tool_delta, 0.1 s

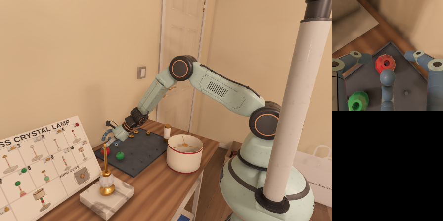R -286 549 853, -68 73 -6, 12 19 97, 54, tips 0 -40 140, 39 22 146, 18 -10 95. Base. Camera 612, 2 35 93, 100 -7 0

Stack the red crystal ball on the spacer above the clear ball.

R496502505500500501501t500500500i500500500m500500500 B500500500
